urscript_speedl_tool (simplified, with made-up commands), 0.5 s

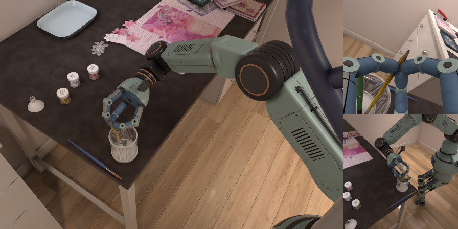R -113 661 434, -52 24 -82, -84 -1 53, 3, tips 0 -12 132, 7 4 133, -7 5 133. Camera 1685, 6 81 59, 100 -8 0

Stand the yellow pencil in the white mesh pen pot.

speedl(in_tool([-0.037, 0.000, 0.003, 0.00, 0.00, 0.00]), a=5)
rq_move(255)
set_thumb([0.000, 0.000, 0.000])
set_index([0.000, 0.000, 0.000])
set_middle([0.000, 0.000, 0.000])
